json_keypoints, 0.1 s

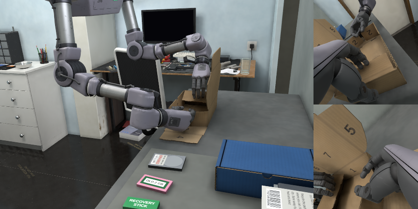R 461 -126 902, -6 98 -18, 98 2 -21, 10, tips 20 26 124, 22 58 123, 5 44 72, -11 40 65, -27 37 59. L 446 84 902, 2 -12 -99, -17 98 -12, 57, tips 15 -11 125, 24 -83 125, 5 -83 125, -14 -83 122, -35 -82 109. Base. Camera 753 -1077 1297, -38 86 -34, 92 38 -5
{"right": {"points": [468.0, -244.3, 922.7, 446.7, -126.6, 904.7, 476.0, -126.1, 898.5], "thumb": [19.8, 26.2, 124.0], "index": [21.5, 58.4, 123.3], "middle": [5.0, 43.8, 72.5], "ring": [-11.4, 40.5, 64.6], "little": [-27.0, 37.4, 59.0]}, "left": {"points": [443.6, 99.1, 1021.4, 439.3, 122.2, 897.5, 452.7, 46.7, 907.1], "thumb": [15.3, -10.8, 124.6], "index": [23.7, -82.6, 125.2], "middle": [5.0, -83.4, 125.0], "ring": [-14.0, -82.6, 121.8], "little": [-35.4, -81.9, 109.0]}, "base": [0.0, 0.0, 0.000]}

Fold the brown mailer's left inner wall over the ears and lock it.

{"right": {"points": [473.2, -243.2, 937.4, 446.2, -125.9, 919.5, 485.7, -124.4, 914.3], "thumb": [15.4, 22.9, 123.8], "index": [22.7, 70.5, 125.5], "middle": [5.0, 43.6, 72.2], "ring": [-11.4, 40.5, 63.9], "little": [-27.0, 37.4, 59.1]}, "left": {"points": [446.9, 99.7, 1012.6, 444.3, 119.1, 890.3, 453.0, 58.6, 895.9], "thumb": [15.3, -20.1, 124.6], "index": [23.2, -75.8, 125.2], "middle": [5.0, -74.2, 125.0], "ring": [-13.5, -75.9, 121.8], "little": [-34.4, -75.6, 109.0]}, "base": [-0.1, -0.1, 0.000]}
